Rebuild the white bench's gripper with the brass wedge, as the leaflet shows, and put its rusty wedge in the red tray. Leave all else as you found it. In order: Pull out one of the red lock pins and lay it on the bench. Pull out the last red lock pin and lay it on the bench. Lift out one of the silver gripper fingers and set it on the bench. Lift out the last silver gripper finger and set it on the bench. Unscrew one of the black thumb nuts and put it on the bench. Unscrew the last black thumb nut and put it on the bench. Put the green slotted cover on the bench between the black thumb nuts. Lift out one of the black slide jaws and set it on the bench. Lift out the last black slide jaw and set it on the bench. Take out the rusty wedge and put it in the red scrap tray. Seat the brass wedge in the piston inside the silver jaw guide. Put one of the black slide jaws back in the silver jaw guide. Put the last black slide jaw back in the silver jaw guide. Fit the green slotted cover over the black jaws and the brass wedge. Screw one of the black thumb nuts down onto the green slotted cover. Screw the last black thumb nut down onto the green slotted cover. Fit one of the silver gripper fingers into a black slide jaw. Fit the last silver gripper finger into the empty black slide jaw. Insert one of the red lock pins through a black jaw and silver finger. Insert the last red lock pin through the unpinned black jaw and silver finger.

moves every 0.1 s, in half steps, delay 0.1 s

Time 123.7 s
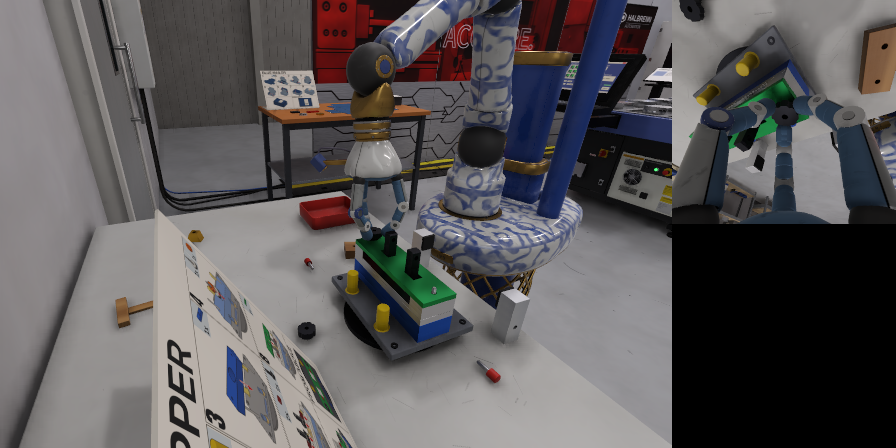C526 R516567382507599485564507577023t500482647i518509647m483510646e570470436

R500498500494412513500
R503498501493394516500i492496497m507497497
R500498500493390516500i492495497
R500500500493390516500
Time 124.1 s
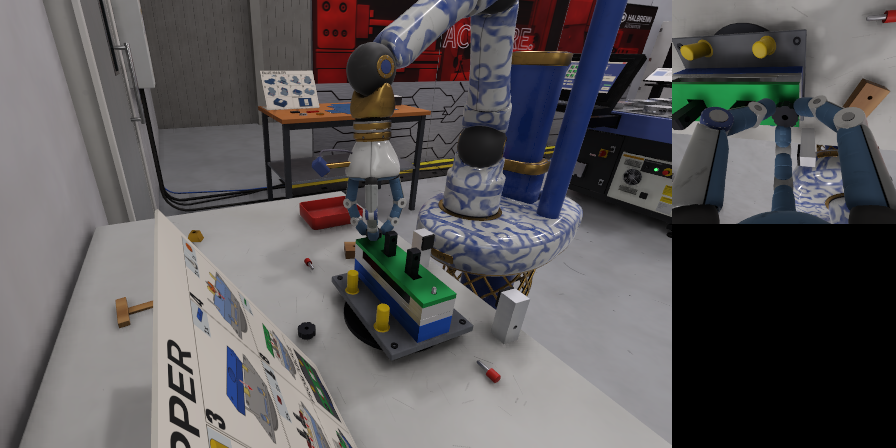C526 R516567382507599486496515599022t500482647i517510647m482509646e569470438

R500500500491390517500
R500500500491390517500
R500500500493390516500
R500500500493390516500i493495496m508499498
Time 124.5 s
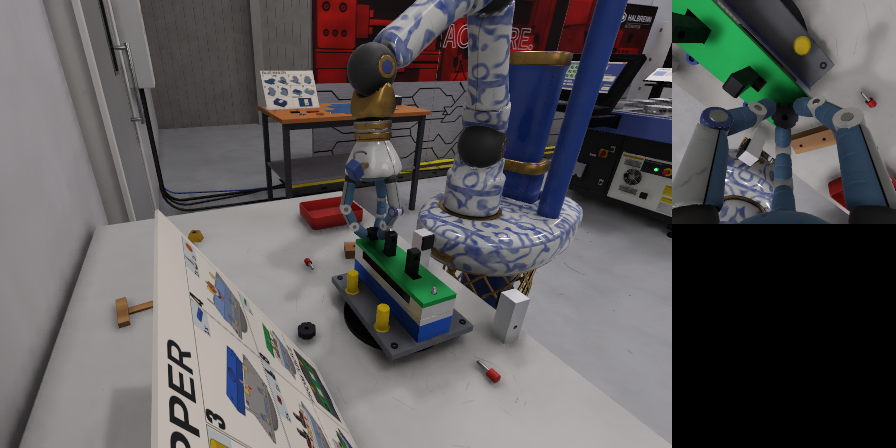C526 R516567382507599485432515571022t500482647i517510647m482509646e568470439

R498500501491390517500
R498500501491390517500
R498500501493390516500
R499500498493390516500
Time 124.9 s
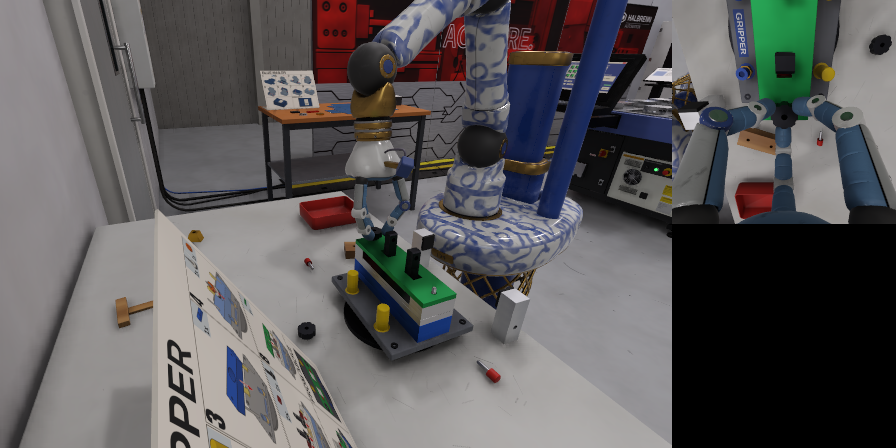C526 R516567382507599485401505489022t500482647i517508647m482509646e566470441

R499500498491390517500
R497500499491390517500
R497502499493392516500
R499502498493390516500
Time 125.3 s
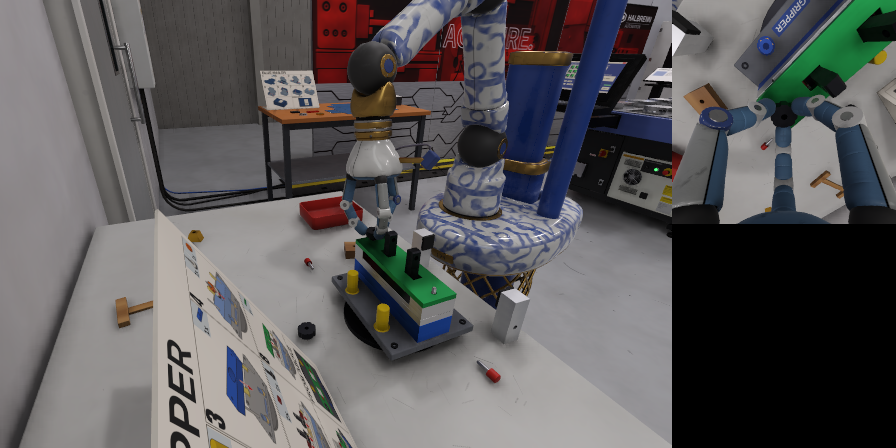C526 R516566383507599485431494428022t500482646i517508646m482509646e565470442

R498502497493390516500
R498502497491390517500
R498502497491390517500e498502501
R498502497491390517500i493498498m508498497
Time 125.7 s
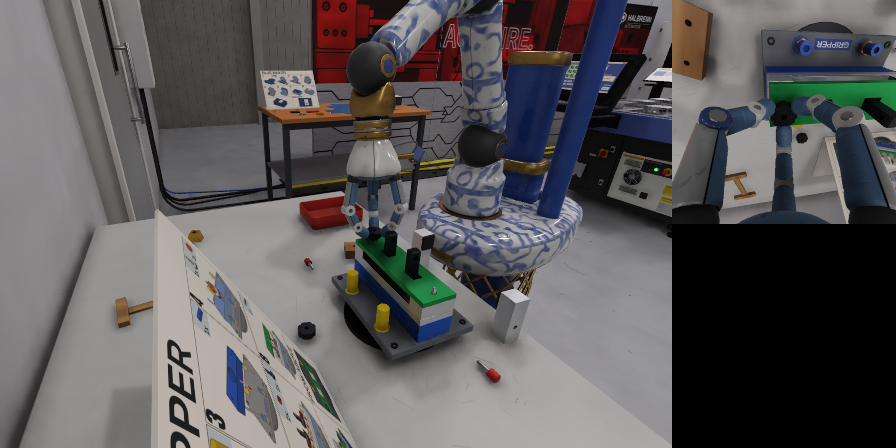C526 R516566383507599485505485401022t500482646i517508646m483510646e563470444

R500502496493390516500
R500502496493390516500
R500502496491390517500
R500502496491390517500i493498497m507496497
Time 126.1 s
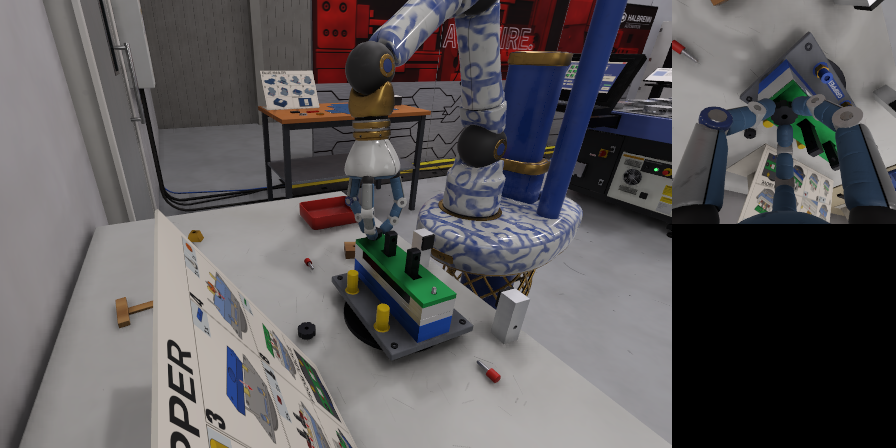C526 R516566383507599485582486444022t500482646i517508647m484511646e562470445

R500502496491390517500
R502504496491390517500
R502504496493394516500t500506498i492499497m506495496
R502502496494410513500
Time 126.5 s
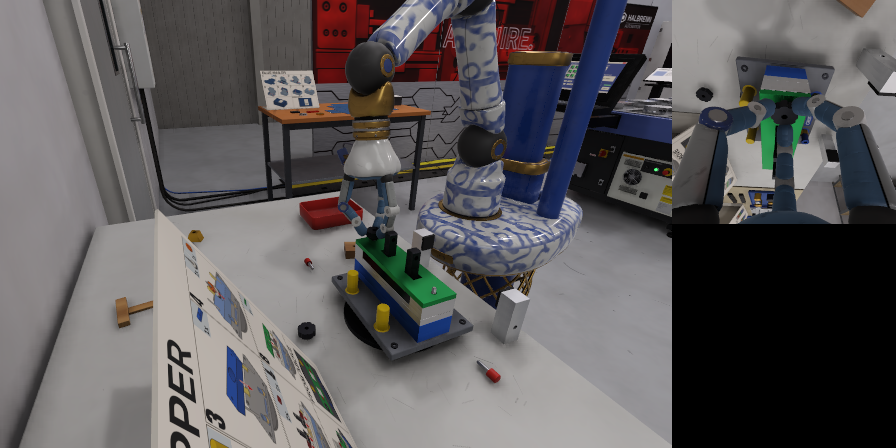C526 R516566383507599485598496520022t500482646i517508646m483510646e560470447

R502502496494426510500
R502504496494434510500t500505498i495499498m506496497e486502512
R502502496497456506500t500502499i498499499m503498499
R502502496498486501500t500499500i501500500m500501500
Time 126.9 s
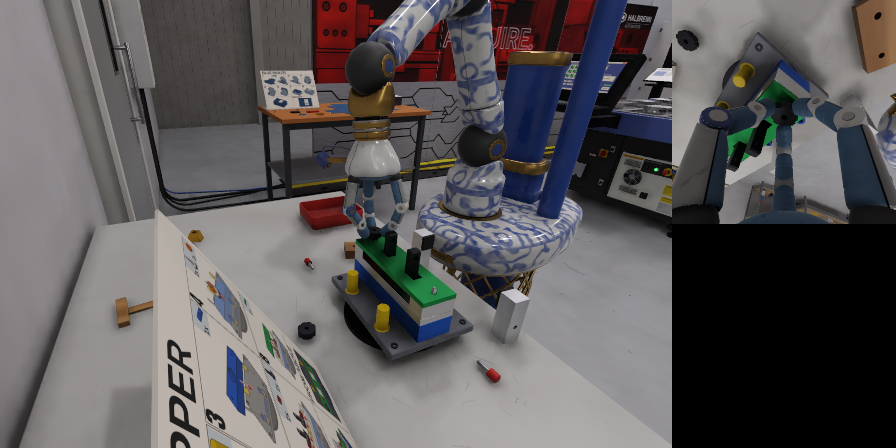C526 R516566383507599485580503560022t500481647i516509645m483510646e559471448

R502502496501532495500t500499500m499501500
R502502499503572489500t500498500i501501500m498501500
R502502499505594485500t500498500i501501500m497501500
R502500499507600484500t500497500i500502500
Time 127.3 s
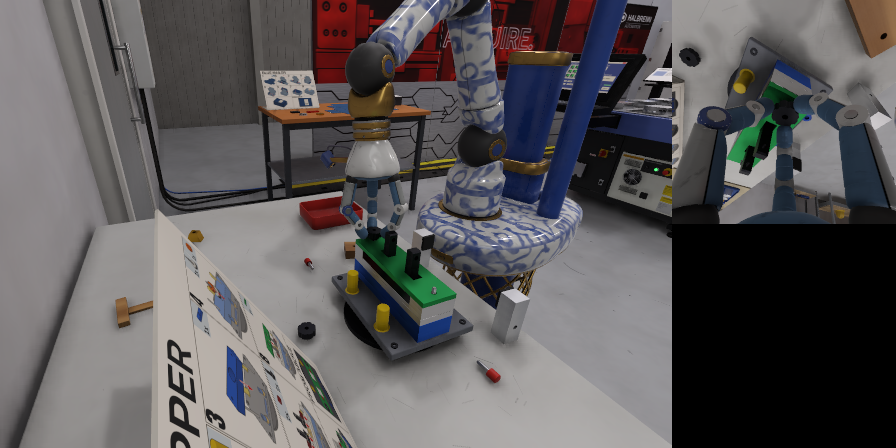C526 R516567382507599485594499534027t500479647i520509646m481511646e559471448

R500500500507600484500m499500500
R500500500508598486500i500501500
R502500499508598486500
R500500500505598485500
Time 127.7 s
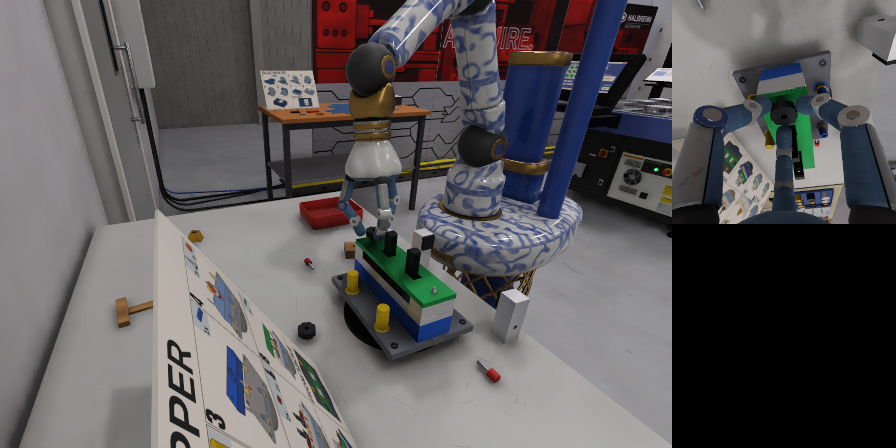C526 R516567382507599485588487454030t500477647i520510646m480511646e561470446

R500500500505598485500t500499500
R500498500507598484500
R500500500507596484500i501501501
R498500501507598484500
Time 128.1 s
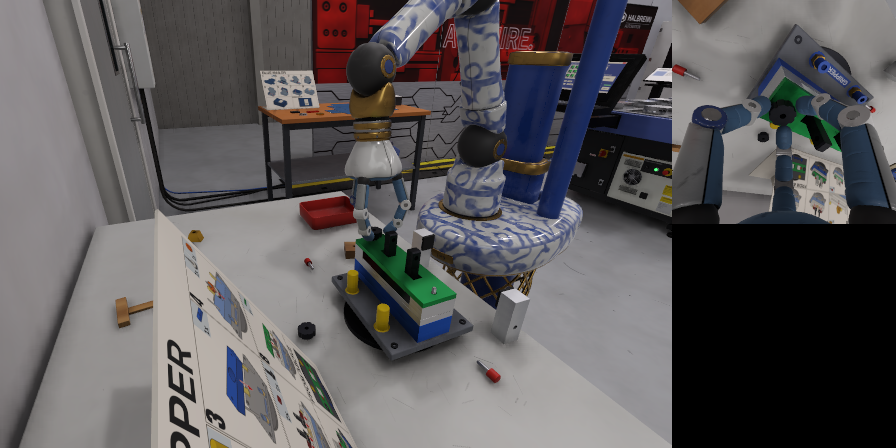C526 R516567382507599485543483411030t500476647i520511646m480511646e562470445

R500500500507598484500m499501501
R500500500508594486500i500501500
R500500500511560496500
R501498497515516505500
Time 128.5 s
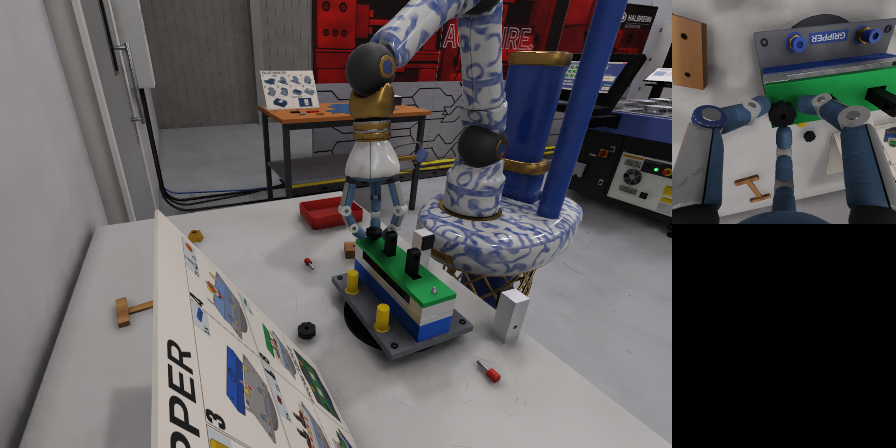C526 R516567382507599486476488404032t500476647i521512647m479512647e563470444

R502498496519490510500
R502498496519484510500
R501500497514488508500
hold
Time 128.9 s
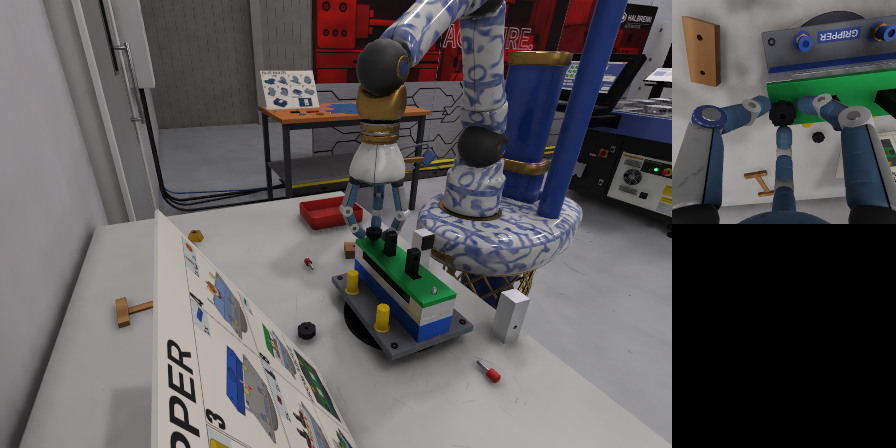C526 R516566382501600499481499402032t500476647i521512647m479512647e564471440

hold
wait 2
Rt500502500i498499500m502499500
Rt500506500i495497500m505497500
hold
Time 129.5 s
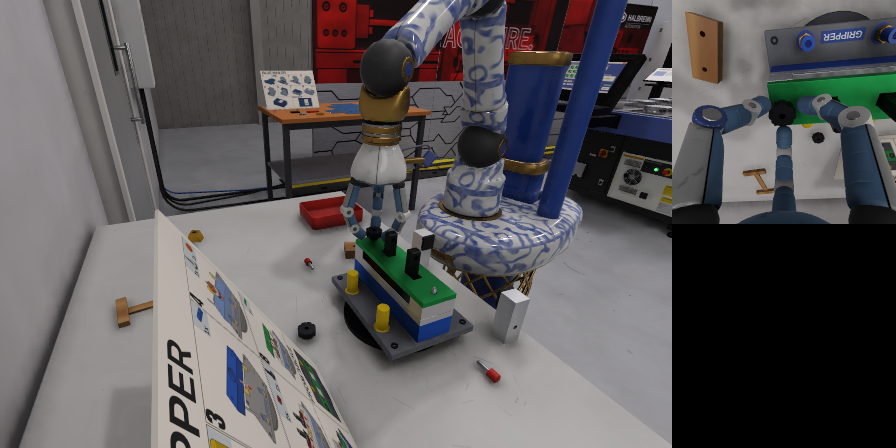C526 R516567382500600500482500402030t500477647i520512647m480512647e564471439

Rt500501500i495497500m505497500
Ri499499500m505497500
Rt500505498i496497498m504498498
R500500500500498500500t500509497i493496496m506497496
R500500500500470500500t500508497i494497497m504497497
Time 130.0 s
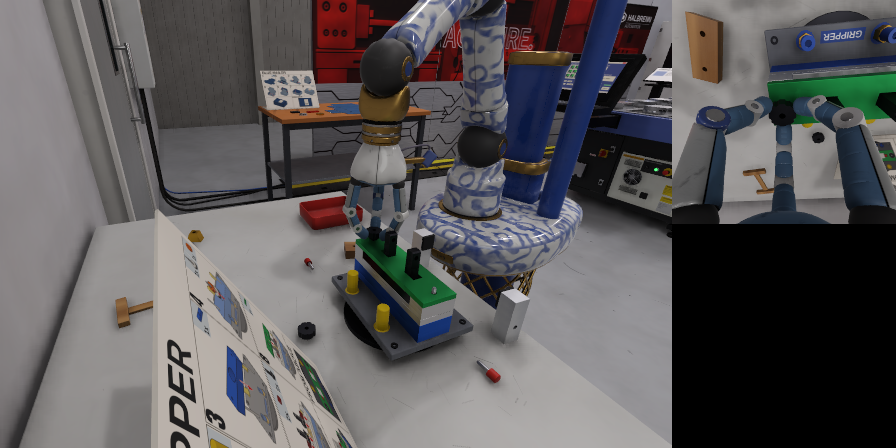C526 R516567382500600500483500402023t500479647i517509647m484509647e564471439

R500500500500436500500t500506498
R500500500500416500500m506497497
R500500500500410500500t500507497i494496497m507497497
R499500498500410500500t500508497i494495497m507496497
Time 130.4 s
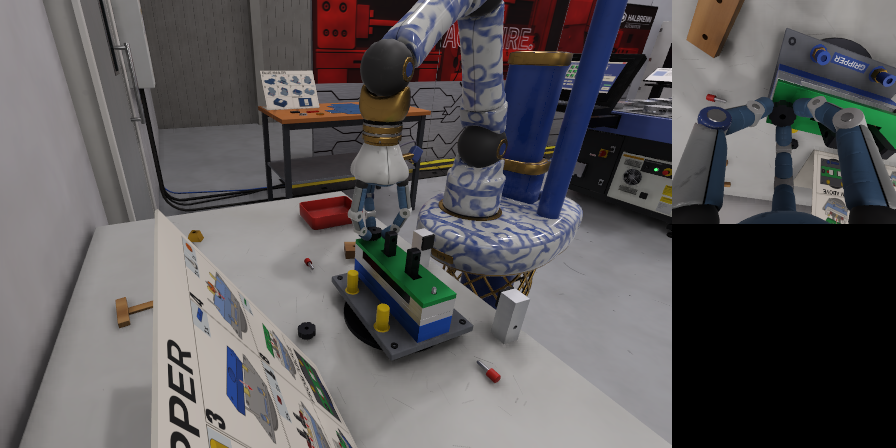C526 R516567382500600500528500404023t500479647i516510647m484509647e563471440

R499500498500410500500
R500500500500410500500
R500500500500414500500i492496496
R499494498500440500500
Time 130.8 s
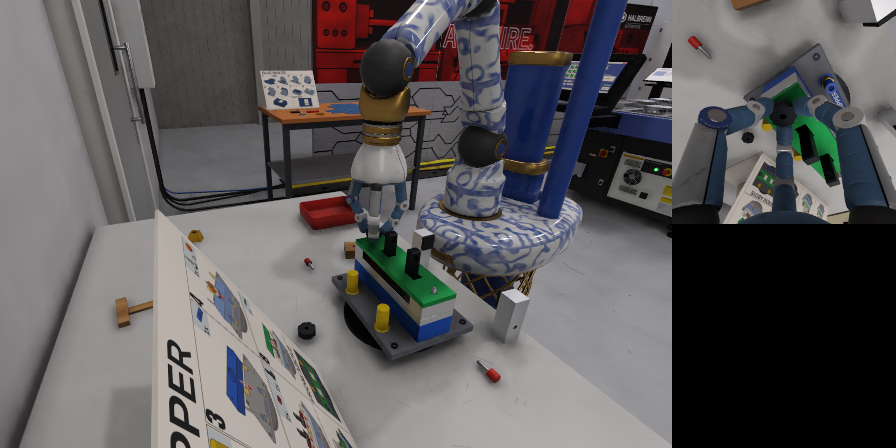C526 R516567382500600500581500441022t500480647i517509647m484510647e561471442

R499490498500474500500
R499486498
R500486500
Rt500506498i494496497m505495497
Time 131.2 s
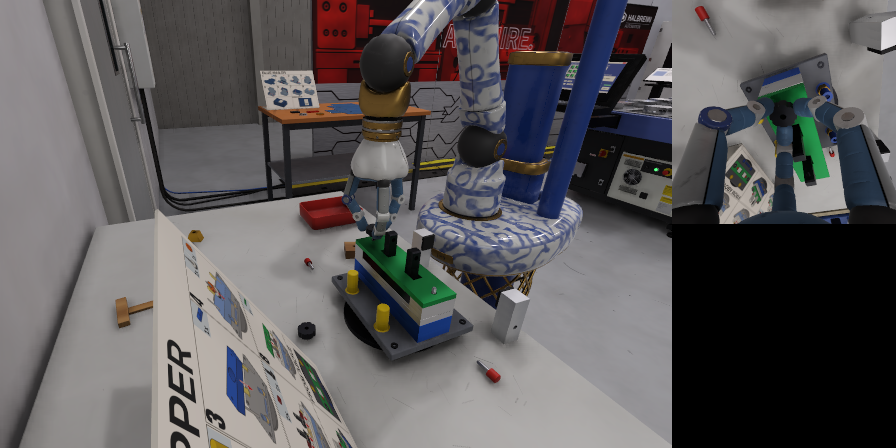C526 R516564382500600500591500458022t500480647i516510646m484510647e561471443

R500496500t500505498i495497498m504496498
hold
hold
R498498501
R496494500500502500500
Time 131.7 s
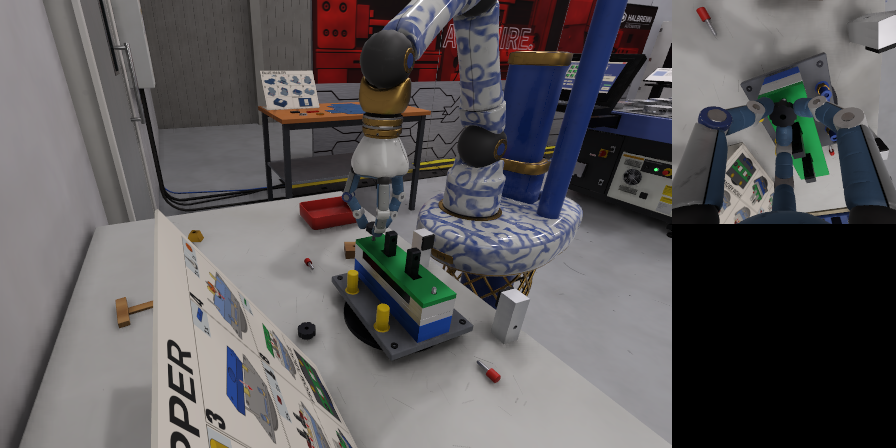C526 R516564382500600500591500458023t500480647i516510647m484510647e561471443

R479484500500508500500
R459478501500516500500
R431486501501524502500
R412498500501532502500
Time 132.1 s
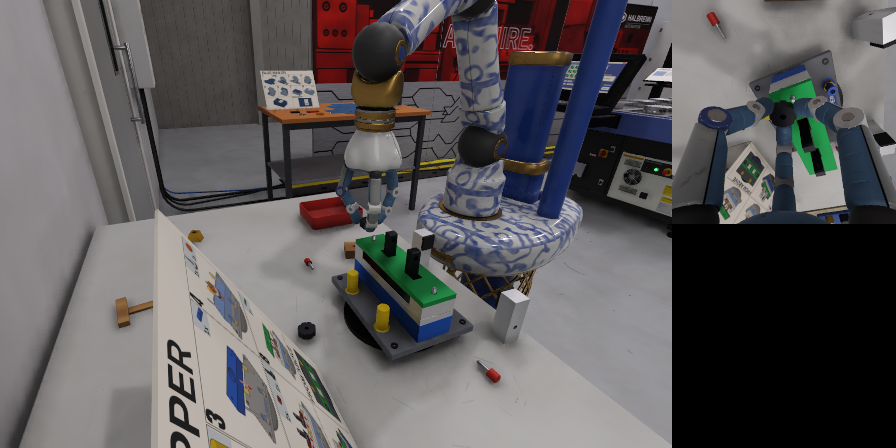C526 R510561382500600500587500450023t500480647i516510647m484510647e558473441

R405518499499534503500i495496498m506496497
R408536500499534503500t500506498
R417556500499532503500t500507497i494495497m507495496
R427572498499528503500i493495496
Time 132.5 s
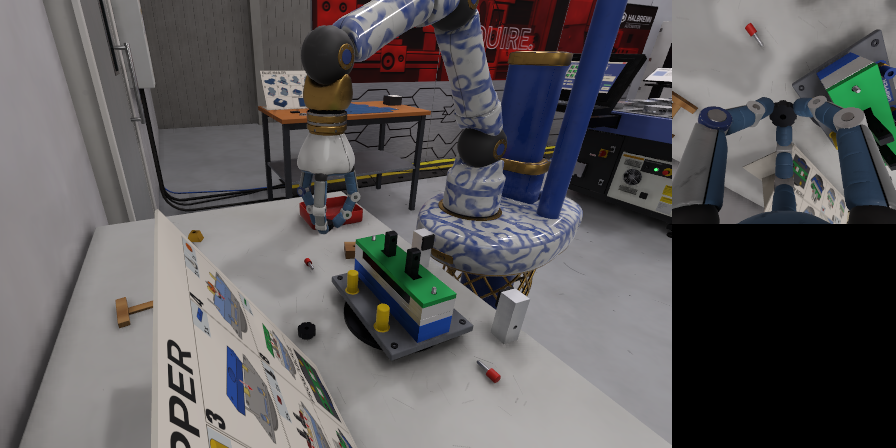C526 R493564382499600501574501433023t500480647i517510647m484510647e548479437

R436582500499524503500
R444584500499522503500i493496497
R461576500499516503500
R477564500499508503500
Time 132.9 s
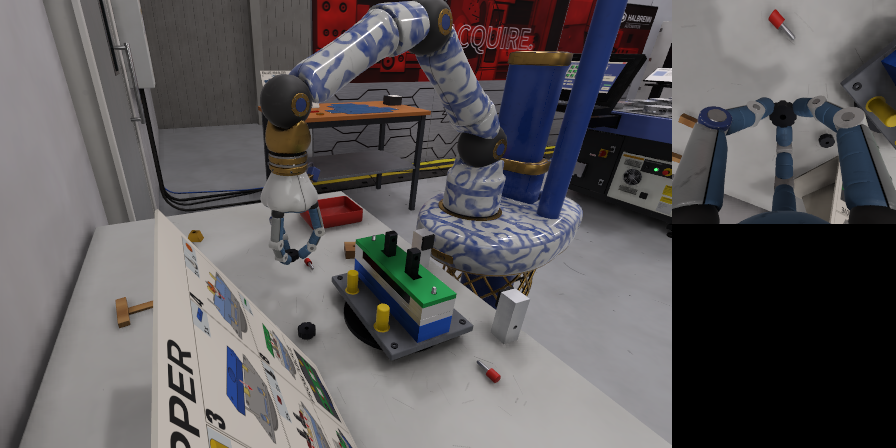C526 R478582381499600501559502419022t500480647i516509646m484510646e535492430

R489546502499504503500
R496532500
R502522499
R502516499t500505498i495497498m504496498
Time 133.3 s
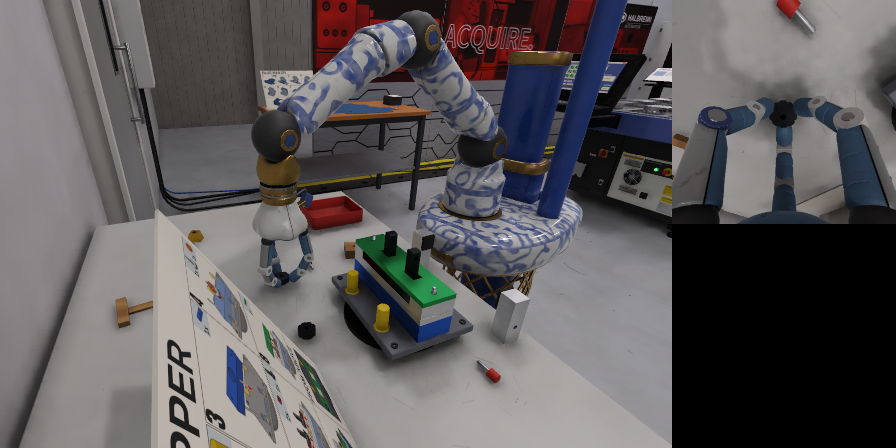C526 R475591381498600501557502418022t500480647i516510646m484510646e533494429

R500508500
hold
Ri495496498m505496498
hold
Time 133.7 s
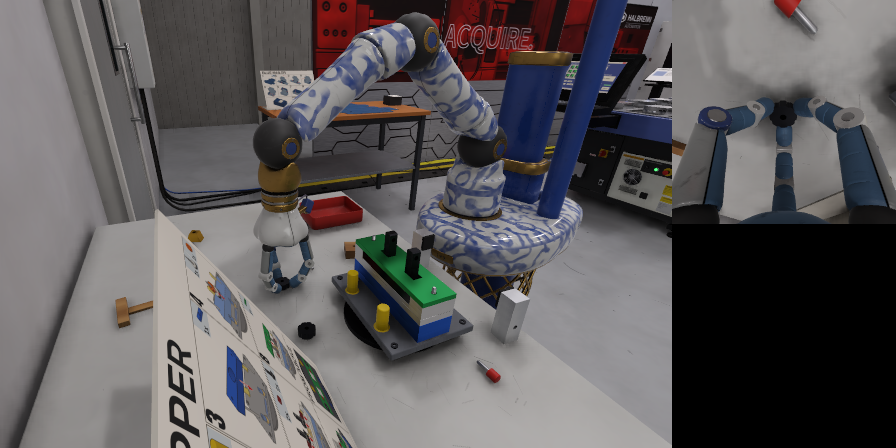C526 R475593381498600501557502418023t500480647i516510647m484510647e532495428

hold
hold
R500502500
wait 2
Rt500504498i496497498m504497498
Rt500501499i499499499m501499499
Rt500499500i501500500m499500500
Rt500499500i501501500m499501500
Rt500498500i502501500m498501500
Rt500498500i502501500m498501500
Rt500495500i504503500m495503500
Rt500496500i504502500m496502500
Rt500498500
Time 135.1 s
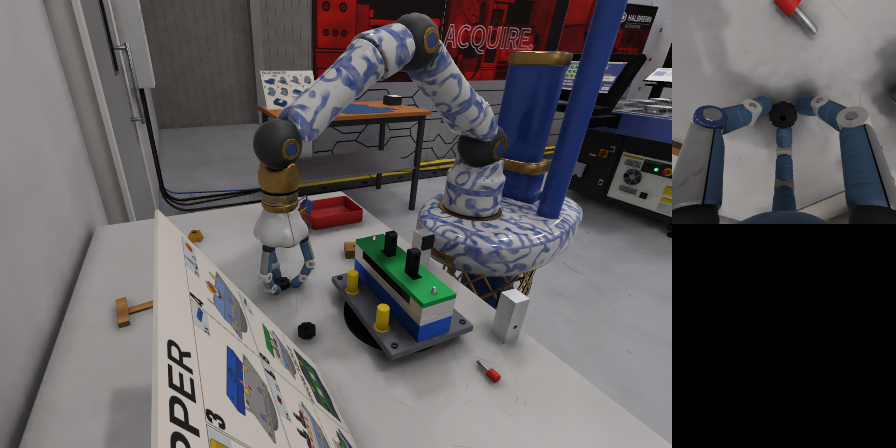C526 R475593381498600501557502418032t500475647i520512646m479512647e532495428

hold
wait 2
R500498500
R500492500
R501484502
